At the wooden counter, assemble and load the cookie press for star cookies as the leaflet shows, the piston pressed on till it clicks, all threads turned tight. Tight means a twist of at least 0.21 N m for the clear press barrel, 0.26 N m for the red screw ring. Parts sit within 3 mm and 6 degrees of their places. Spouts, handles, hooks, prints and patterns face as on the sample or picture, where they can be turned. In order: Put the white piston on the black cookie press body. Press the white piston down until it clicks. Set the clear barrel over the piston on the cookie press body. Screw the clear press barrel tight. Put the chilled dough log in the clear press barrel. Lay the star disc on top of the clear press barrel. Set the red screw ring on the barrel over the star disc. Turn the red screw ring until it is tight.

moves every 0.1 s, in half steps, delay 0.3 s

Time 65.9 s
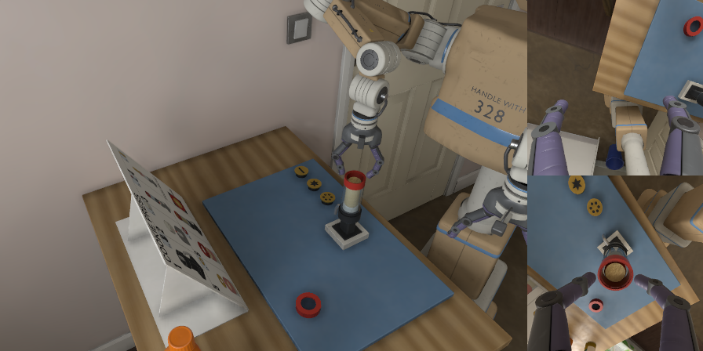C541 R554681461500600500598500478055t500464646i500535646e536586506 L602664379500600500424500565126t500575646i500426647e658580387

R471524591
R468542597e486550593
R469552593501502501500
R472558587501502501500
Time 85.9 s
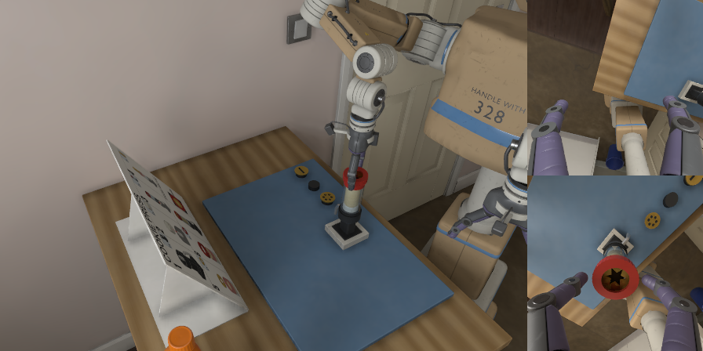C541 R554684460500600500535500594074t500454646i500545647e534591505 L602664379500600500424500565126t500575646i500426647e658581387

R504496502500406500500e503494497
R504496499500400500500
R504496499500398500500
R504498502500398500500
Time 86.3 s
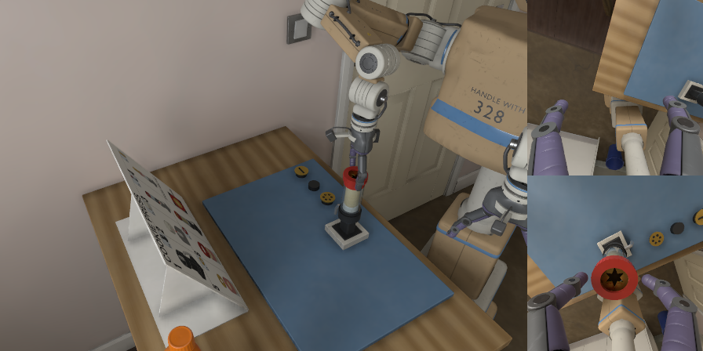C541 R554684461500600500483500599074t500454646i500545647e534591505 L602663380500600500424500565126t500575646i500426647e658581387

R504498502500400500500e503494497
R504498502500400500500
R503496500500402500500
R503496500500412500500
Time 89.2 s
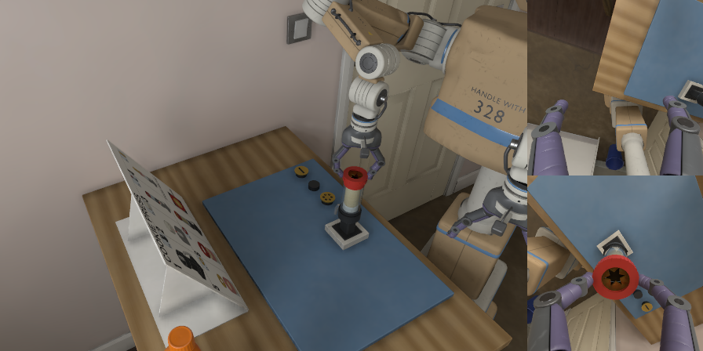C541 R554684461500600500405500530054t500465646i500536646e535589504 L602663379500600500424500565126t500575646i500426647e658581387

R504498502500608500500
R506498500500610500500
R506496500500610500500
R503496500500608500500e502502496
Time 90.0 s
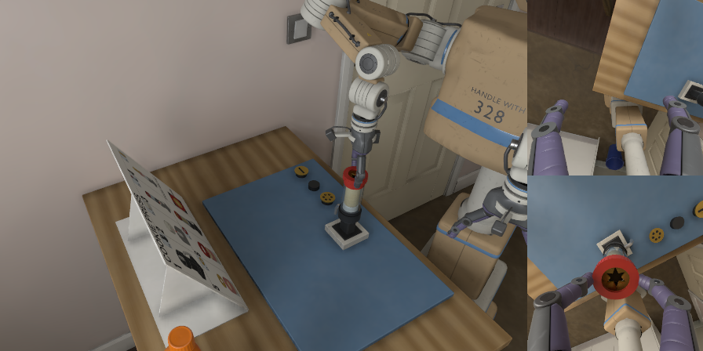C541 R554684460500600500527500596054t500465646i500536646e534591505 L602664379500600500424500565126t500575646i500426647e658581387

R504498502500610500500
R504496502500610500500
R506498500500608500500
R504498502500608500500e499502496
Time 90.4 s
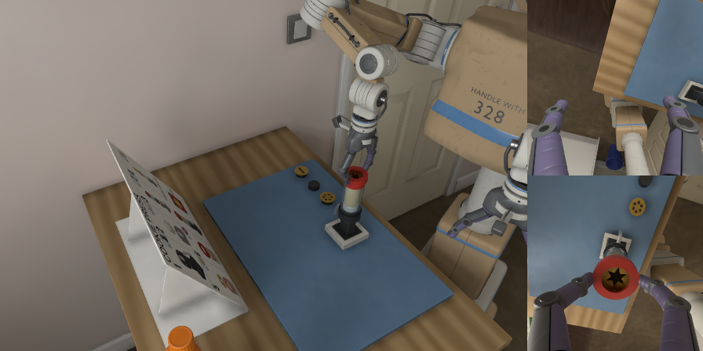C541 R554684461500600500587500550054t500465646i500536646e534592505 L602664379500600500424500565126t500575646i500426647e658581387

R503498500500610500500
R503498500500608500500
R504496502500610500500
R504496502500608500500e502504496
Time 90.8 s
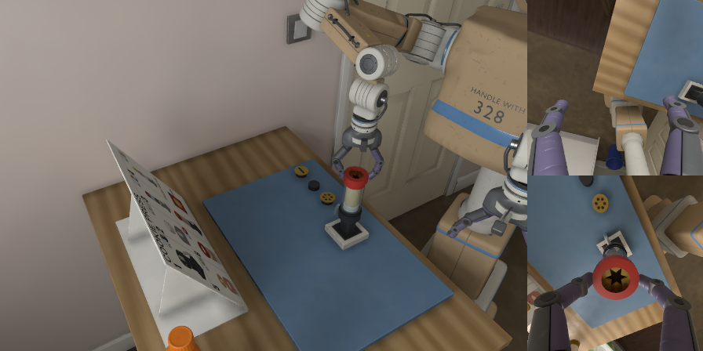C541 R554684461500600500597500474054t500465646i500536646e533593505 L602663379500600500424500565126t500575646i500426647e658580387

R504498502500608500500
R506496500500608500500
R506496500500606500500e500500497
R503498500500604500500
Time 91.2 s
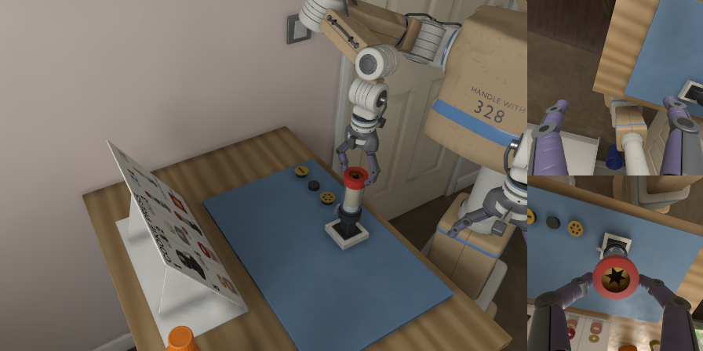C541 R554685461500600500550500413054t500465646i500536646e533594505 L602664379500600500424500565126t500575646i500426647e658581387

R503498500500592500500
R504496502500572500500
R504496502501550501500
R506496500501526501500
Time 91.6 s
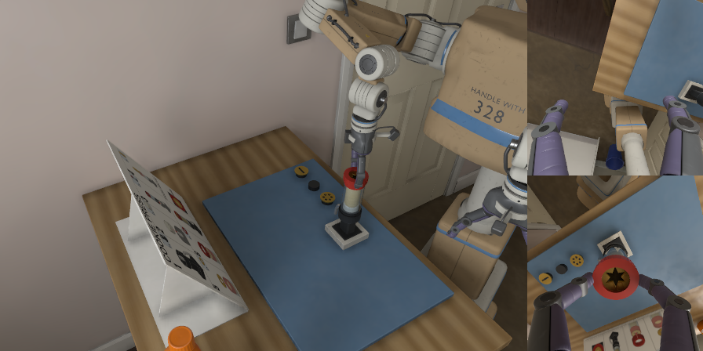C541 R554685460500600500478500402054t500465646i500536646e533594505 L602663379500600500424500565126t500575646i500426647e658581387

R506496500500508500500
hold
hold
Rt500528491i500458485
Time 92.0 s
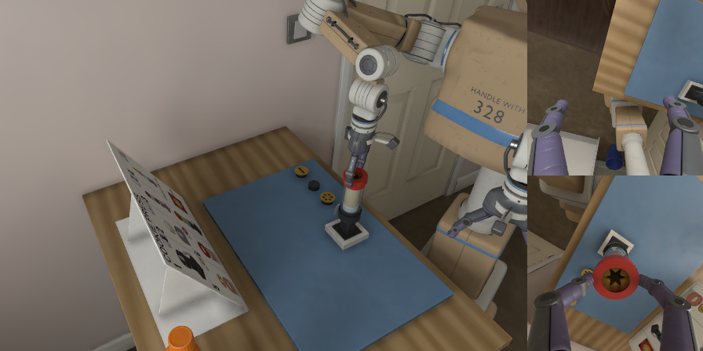C541 R554685460500600500449500414054t500465646i500536646e533595504 L602664379500600500424500565126t500575646i500426647e658581387

Rt500510498i500485497
Rt500499500i500501500
R504496499500496500500t500497500i500503500
R503496500500480500500t500495500i500504500
R504498502500460500500t500492500i500507500
R504498502501432501500i500505500e503494494
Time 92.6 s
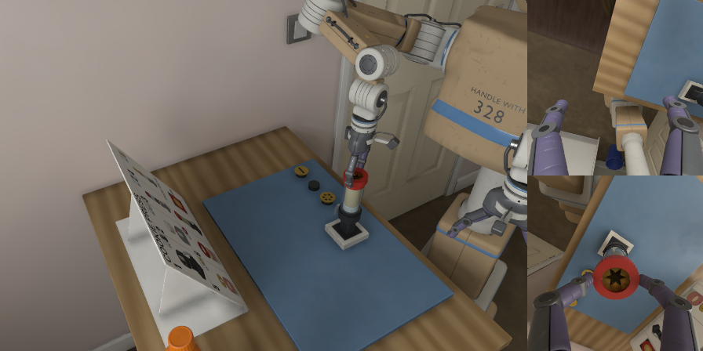C541 R554685461500600500450500414058t500464646i500538646e533595505 L602663379500600500424500565126t500575646i500426647e658581387

R503498500501412501500t500496500i500503500
R503496500500396500500t500499500
R504496502500390500500e501496499
R504496502500386500500
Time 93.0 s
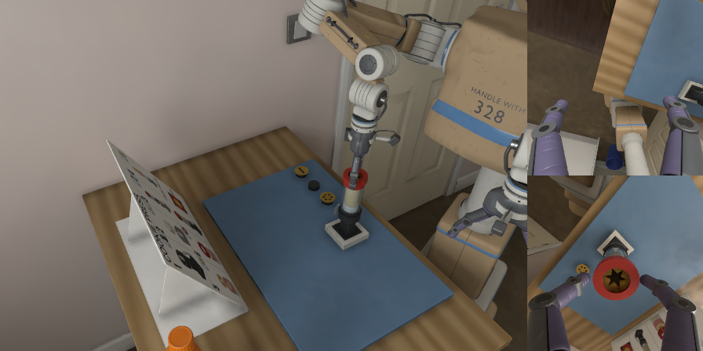C541 R554685460500600500483500401071t500456646i500544646e533594504 L602664380500600500424500565126t500575646i500426647e658581387

R504498502500384500500
R504498499500386500500
R504496499501388501500e503494494
R504496502501386501500
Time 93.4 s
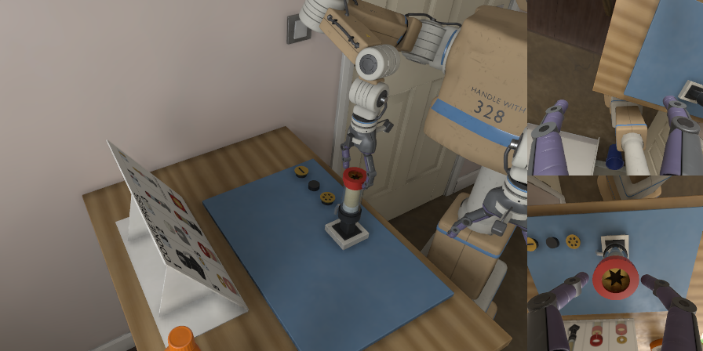C541 R554685461500600500559500419072t500456646i500544646e533594505 L602663379500600500424500565126t500575646i500426647e658581387

R504498502500386500500
R503498500500388500500e503496497
R503496500500386500500
R503496500500386500500
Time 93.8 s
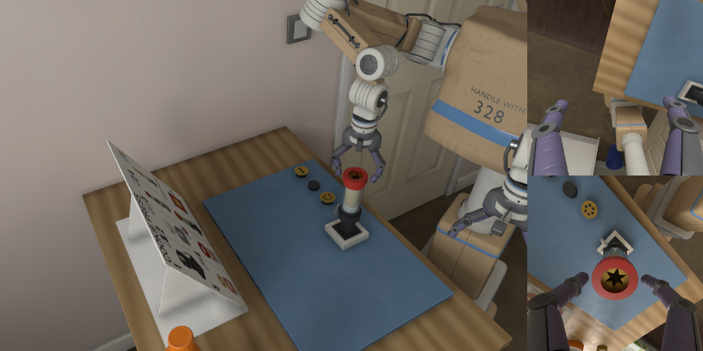C541 R554685461500600500599500486072t500456646i500544646e533593505 L602664379500600500424500565126t500575646i500426647e658581387

R506496500500386500500
R504498502499392501500e504492496
R504498502499404501500
R503496500500424500500
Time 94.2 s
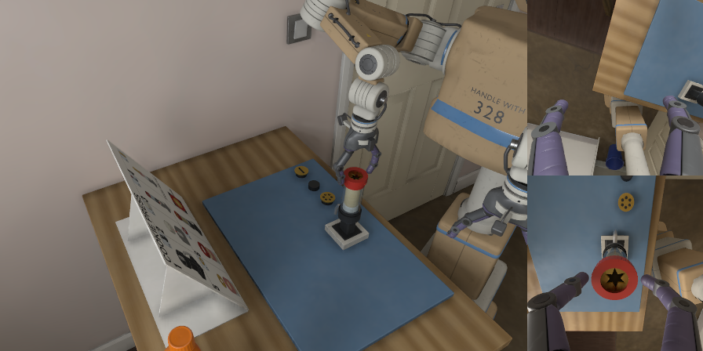C541 R554685460500600500578500563072t500456646i500544646e534592505 L602663379500600500424500565126t500575646i500426647e658581387

R504496502501450501500
R503498500501472501500
hold
hold
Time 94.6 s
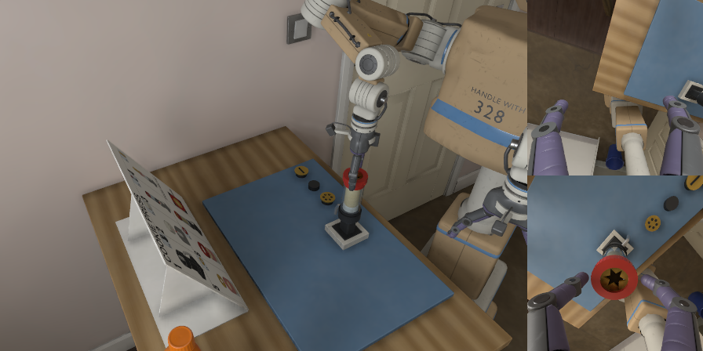C541 R554685460500600500526500596072t500456646i500544646e534591504 L602663379500600500424500565126t500575646i500426647e658581387

R504496502
Rt500505500i500495500
hold
Rt500505500i500495500
R503496500500502500500t500505500i500495500
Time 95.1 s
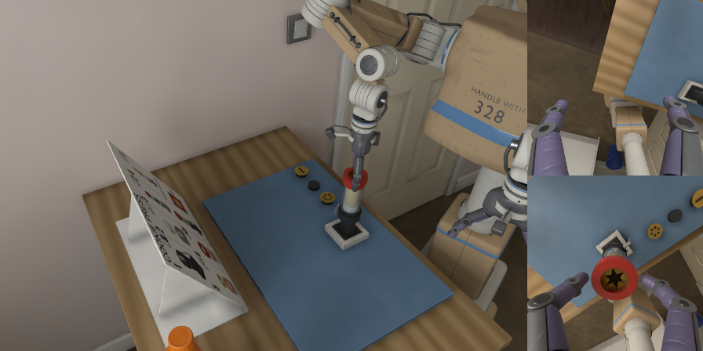C541 R554685461500600500519500598071t500456646i500544646e534591504 L602664379500600500424500565126t500575646i500426647e658581387

Rt500505500i500495500
Rt500499500i500495500
R504498502t500506499i500491499
R504498502499502501500t500521496i500471493
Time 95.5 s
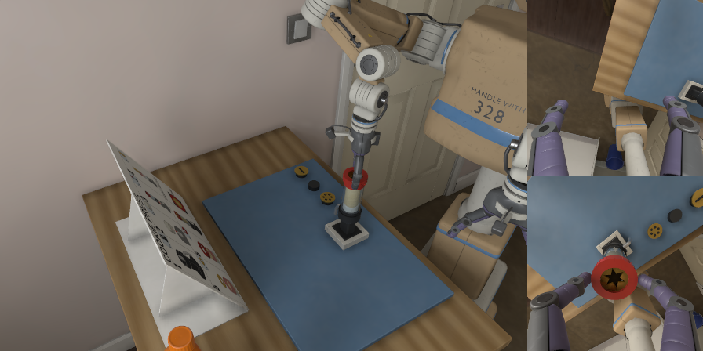C541 R554685460500600500520500598060t500462646i500538646e534591504 L602663379500600500424500565126t500575646i500426647e658581387

R506498500499506501500t500535489i500455482
R506496500500520500500t500538486i500451477
R504496502500538500500t500538486i500449476
R503498500500566500500
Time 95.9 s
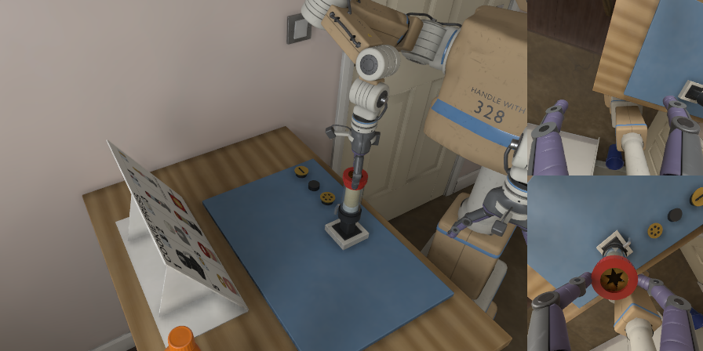C541 R554685460499600500522500598055t500463646i500535646e534591504 L602663379500600500424500565126t500575646i500426647e658581387

R503496500500588500500
R504496502500602500500e500502497
R504498502499610501500
R506496500499612501500
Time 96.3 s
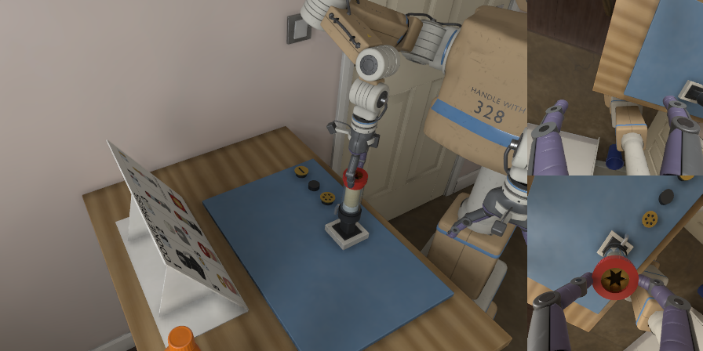C541 R554685460500600500561500579054t500465645i500535646e534592504 L602664379500600500424500565126t500575646i500426647e658581387

R506496500499612499500e500506497
R503498500499612499500
R503496500500614500500
R504496502500614500500e500502497
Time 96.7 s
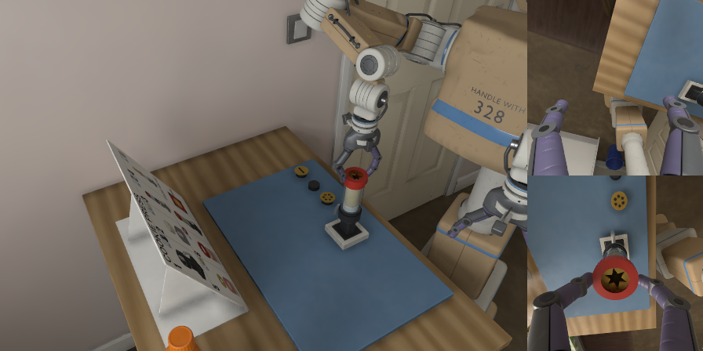C541 R555685460500600500599500512054t500465645i500535646e534593504 L602663379500600500424500565126t500575646i500426647e658581387

R504496502500614500500
R504496502500614500500
R504498502500614500500
R504498502500612500500e500502497
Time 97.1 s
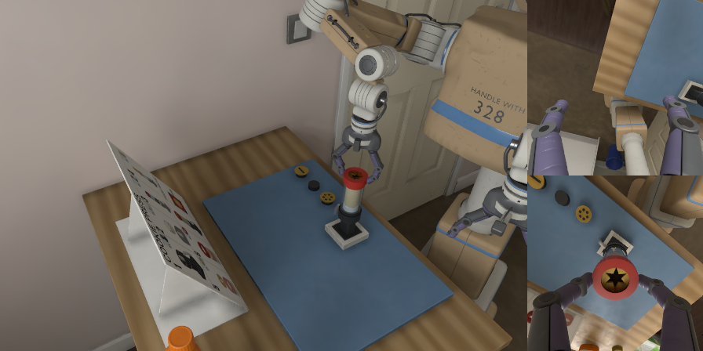C541 R554685460500600500577500436054t500465645i500535646e533593505 L602664379500600500424500565126t500575646i500426647e658581387

R504496502500610500500
R504496502500606500500
R503496500500596500500
R503496500500576500500
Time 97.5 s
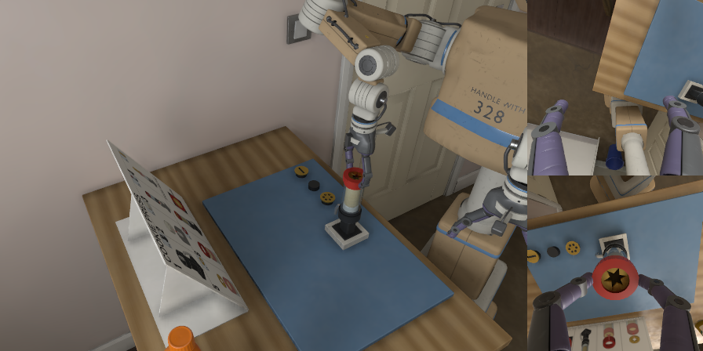C541 R554685461500600500506500400054t500465645i500535646e533594505 L602664379500600500424500565126t500575646i500426647e658581387

R506496500500552500500e502498496
R506496500500528500500
hold
hold
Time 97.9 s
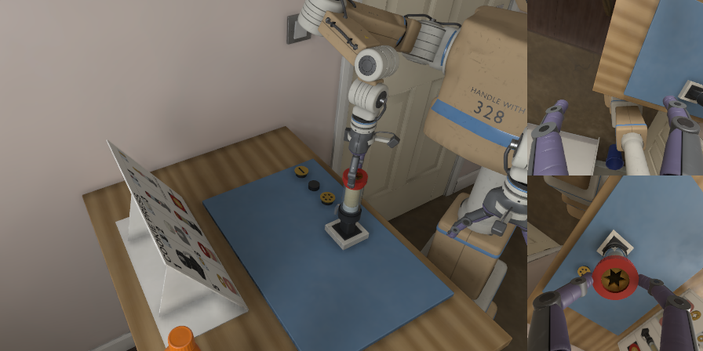C541 R554685460500600500453500412054t500465645i500535646e533595505 L602663379500600500424500565126t500575646i500426647e658581387

Rt500529492i500459485
Rt500510498i500485497
Rt500499500i500501500
R504496502500496500500t500497500i500503500
R504496502500480500500t500495500i500504500
R504498502500460500500t500492500i500507500
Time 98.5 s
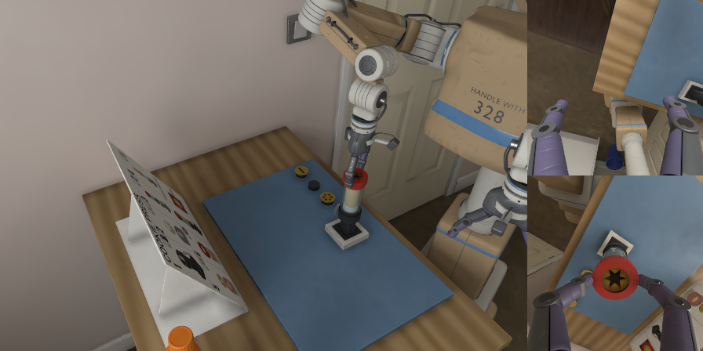C541 R554685460500600499450500414057t500464645i500537646e533595505 L602663379500600500424500565126t500575646i500426647e658581387

R503498500501434501500t500494500
R503496500501412501500t500497500i500503500
R504496499500396500500e503494497
R506498500500390500500
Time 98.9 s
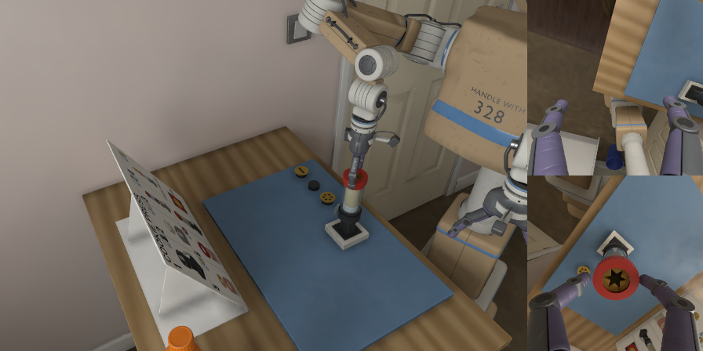C541 R554685461500600500475500403071t500456646i500543646e533595505 L602663379500600500424500565126t500575646i500426647e658581387

R504498502500388500500
R504496502500386500500e502496496
R503496500500388500500
R503498500499388501500
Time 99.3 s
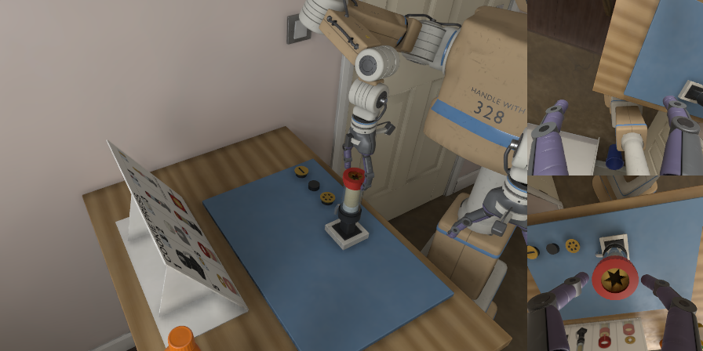C541 R554685460500600500550500413072t500456646i500544646e533594505 L602664379500600500424500565126t500575646i500426647e658581387

R504498502499386501500
R504496502501388501500e503492497
R504496502501384501500
R503498500501386501500
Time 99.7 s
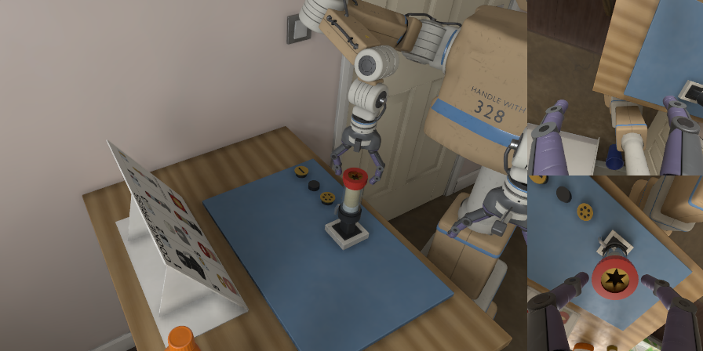C541 R554685460500600499597500476072t500456646i500544646e533594505 L602664379500600500424500565126t500575646i500426647e658581387

R504498499500388500500e502496496
R504496499500390500500
R504496502499396501500
R504498502499404501500
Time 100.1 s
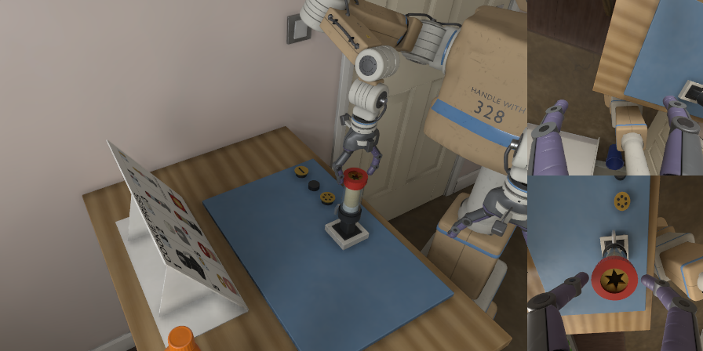C541 R554685460500600500583500556072t500456646i500544646e534592504 L602663379500600500424500565126t500575646i500426647e658581387

R504498502500424500500
R504496502500450500500
R504496502500472500500e504494496
hold
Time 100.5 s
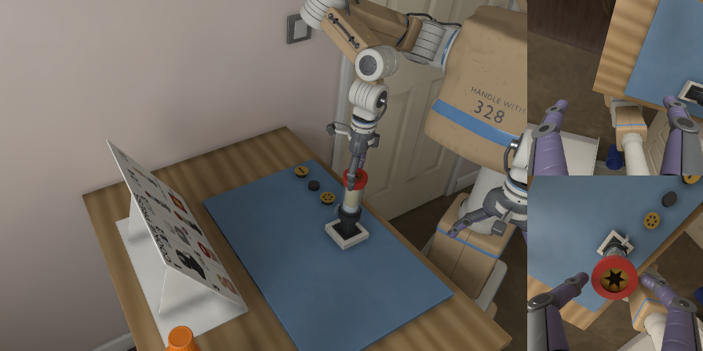C541 R554685460500600500531500595072t500456646i500544646e534592504 L602663380500600500424500565126t500575646i500426647e658581387

hold
hold
Rt500506500i500495500
R503498500500502500500
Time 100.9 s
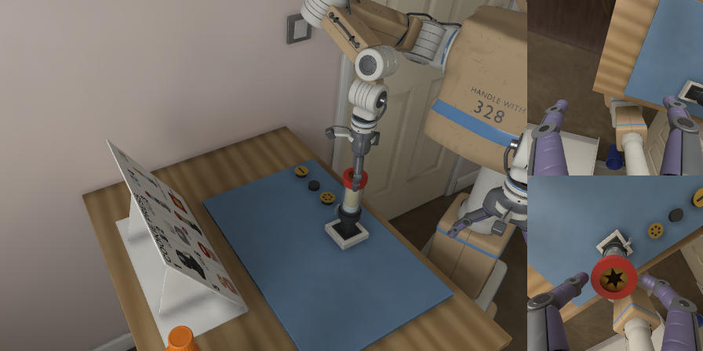C541 R554685461500600500519500598072t500456646i500544646e534591504 L602663379500600500424500565126t500575646i500426647e658581387

Ri500495500
Rt500505500i500495500
Rt500500501i500495500
R504496502500502500500i500495500
Rt500507499i500491499
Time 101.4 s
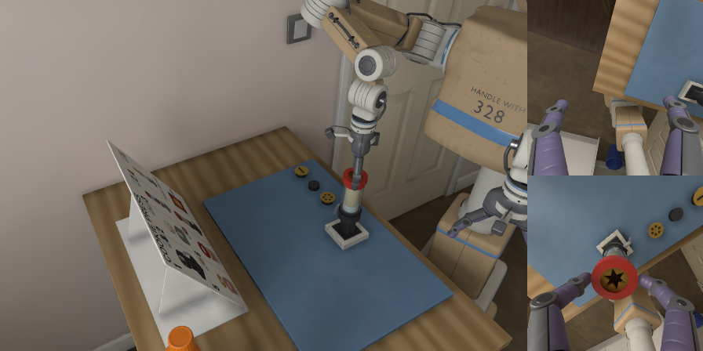C541 R554685460500600500520500598060t500462646i500538646e534591504 L602664379500600500424500565126t500575646i500426647e658581387

R503496500499504501500t500523495i500472493
R504498499500518503500t500536488i500455482
R506496500501536501500t500537486i500450477
R504496502500558500500t500538486i500448476
R503496500499578499500
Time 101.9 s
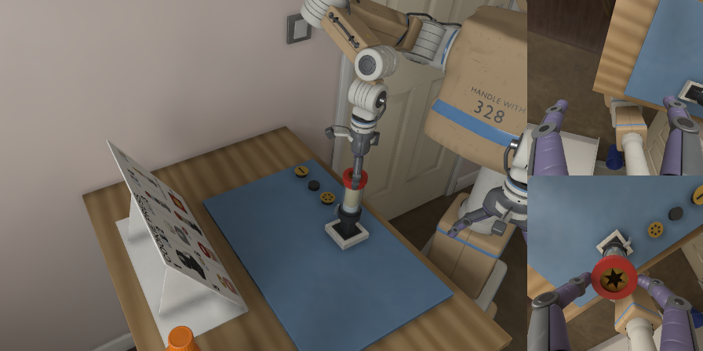C541 R554685460500600499523501597056t500463646i500536646e534591504 L602663380500600500424500565126t500575646i500426647e658581387

R504496502500592500500t500536487
R504496502500598500500e502500496
R504496499500602500500
R504496499500600500500
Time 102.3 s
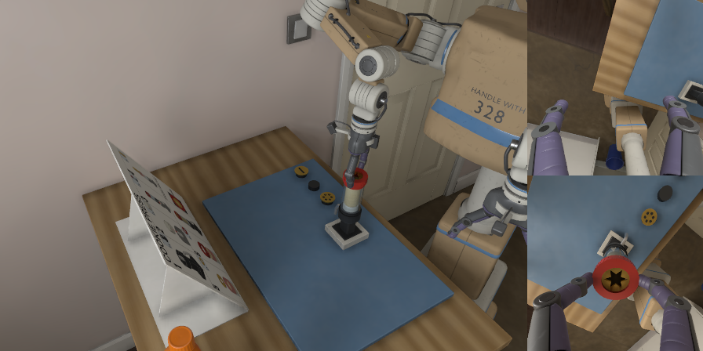C541 R554685460500600500563500578054t500465645i500536646e534593504 L602664379500600500424500565126t500575646i500426647e658581387

R504496502500600500500
R504496502500602500500e499504499
R503496500500602500500
R503496500500602500500
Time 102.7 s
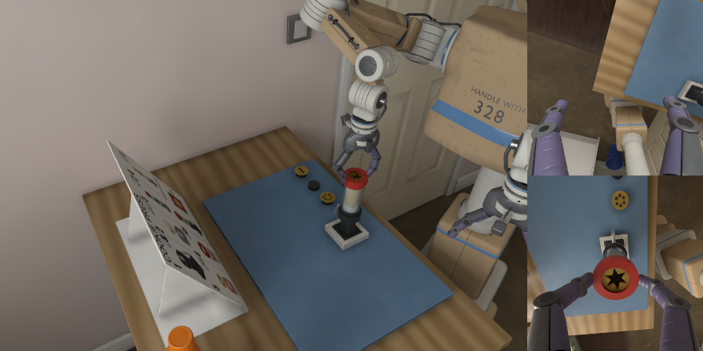C541 R554685460500600500599500517054t500465645i500536646e533593504 L602663379500600500424500565126t500575646i500426647e658581387

R504496502500600500500e500502497
R504496502500600500500
R503496500500594500500
R503496500500586500500
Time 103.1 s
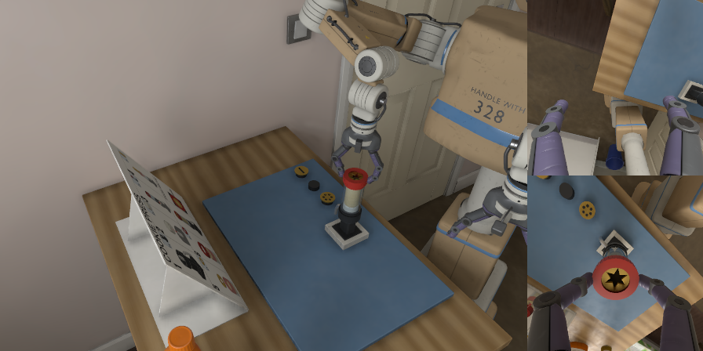C541 R554685460500600500585500447054t500465645i500536646e533594504 L602663379500600500424500565126t500575646i500426647e658581387

R506496500500568500500
R506496500500548500500e503500494
R504496502501526501500
hold
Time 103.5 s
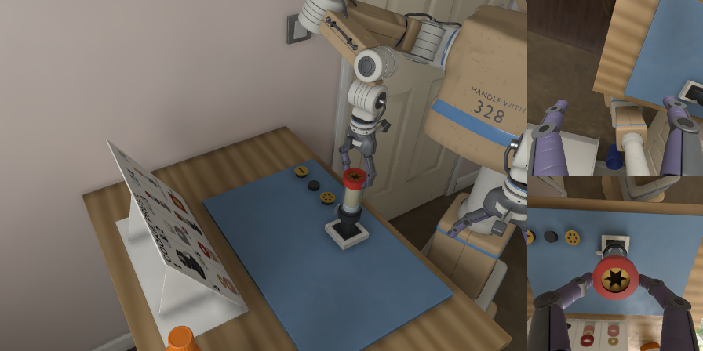C541 R554686460500600500536500407055t500465645i500536646e533595505 L602663379500600500424500565126t500575646i500426647e658581387

hold
hold
Rt500528492i500459485
R504498499500502500500t500510498i500485497
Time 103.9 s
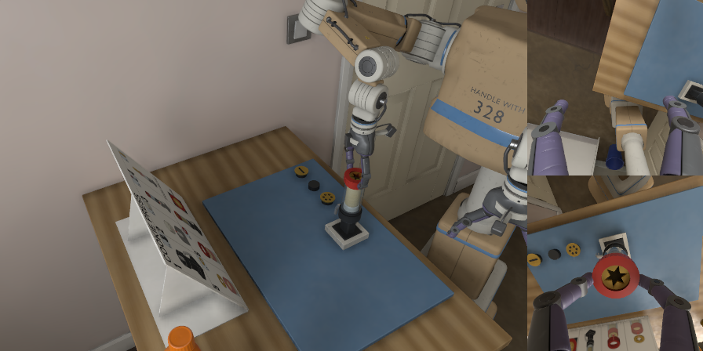C541 R554685460500600500522500402054t500465645i500536646e533594504 L602664379500600500424500565126t500575646i500426647e658581387

Rt500499500i500501500
R504496502t500497500i500503500
R504488502t500496500i500504500
R503476500t500484500i500516500
R499456499t500484500
R490442498t500490500i500510500e515462516
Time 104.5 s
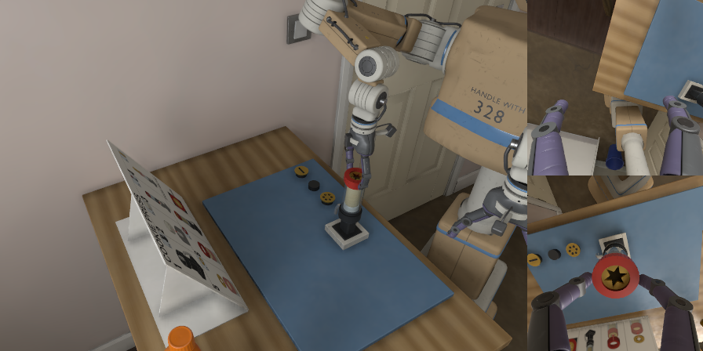C541 R554685460500600500522500402061t500461645i500539646e533594505 L602663379500600500424500565126t500575646i500426647e658581387

R483436497i500502500e521452519
R476438495e518460516
R480454494e511478509
R489470497e506488503
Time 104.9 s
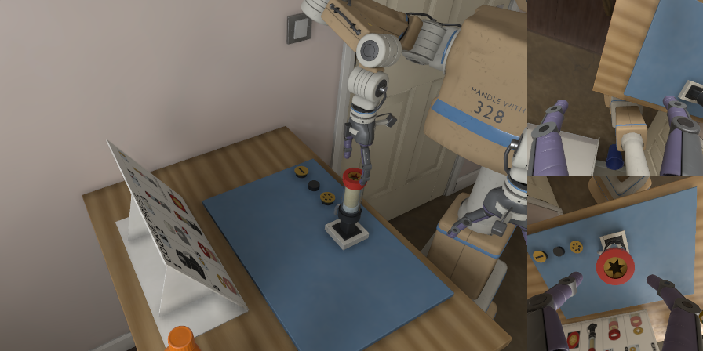C541 R552675460500600500521500402088t500447646i500552647e536587508 L602663379500600500424500565126t500575646i500426647e658581387

hold
hold
hold
R504496499
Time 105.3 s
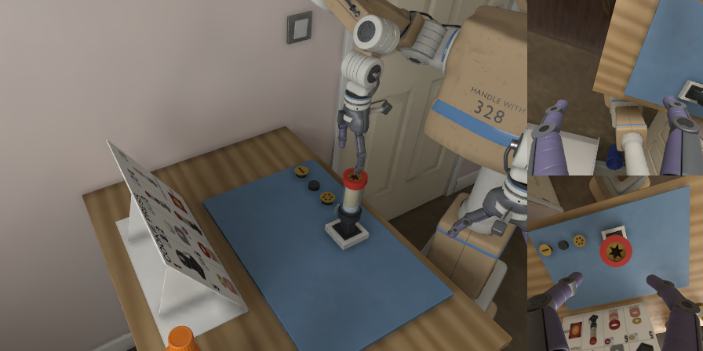C541 R548668459500600500521500402088t500447646i500552647e537583510 L602663379500600500424500565126t500575646i500426647e658581387

hold
hold
R504498502
hold
hold
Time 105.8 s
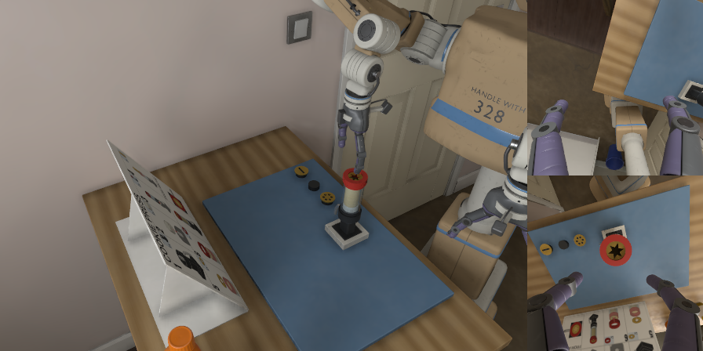C541 R548668459500600500521500402088t500447646i500552647e538583510 L602663379500600500424500565126t500575646i500426647e658581387

hold
hold
hold
hold
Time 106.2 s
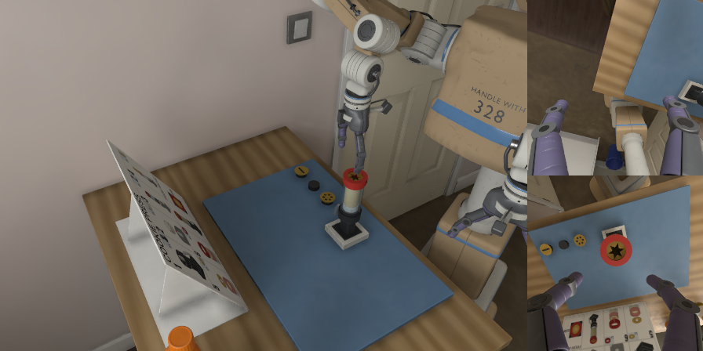C541 R548668459500600500521500402088t500447646i500552647e537583510 L602663379500600500424500565126t500575646i500426647e658581387

hold
hold
hold
hold
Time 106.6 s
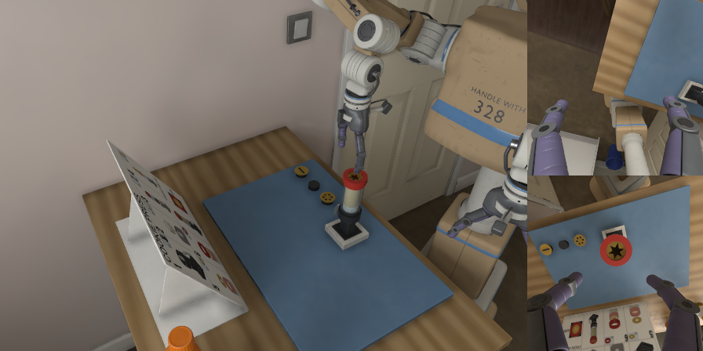C541 R548668459500600500521500402088t500447646i500552647e537583510 L602663379500600500424500565126t500575646i500426647e658581387

done
